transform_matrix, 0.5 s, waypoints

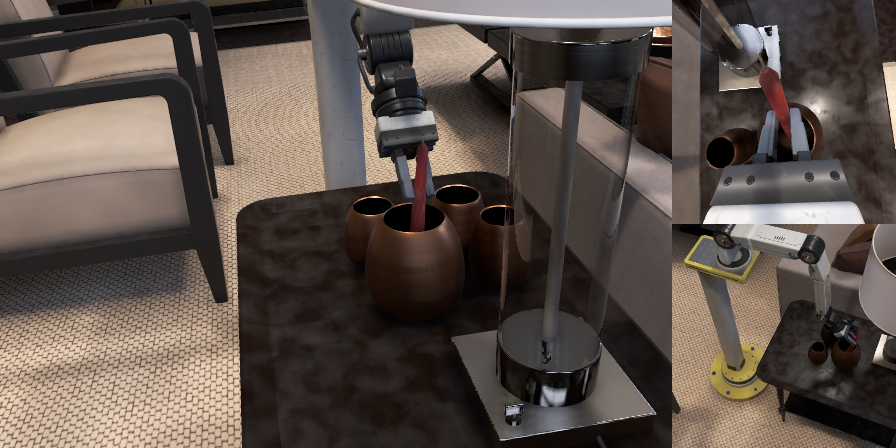R 616 8 708, 70 2 -71, 3 -100 0, 14. Camera 1315 -165 1069, -87 9 -49, 14 99 -8
matrix: 0.713 0.028 0.701 0.616 0.022 -1.000 0.018 0.008 0.701 0.002 -0.713 0.708; gripper: 0.014

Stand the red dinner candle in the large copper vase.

matrix: 0.717 0.028 0.696 0.616 0.022 -1.000 0.017 0.008 0.697 0.003 -0.717 0.699; gripper: 0.000
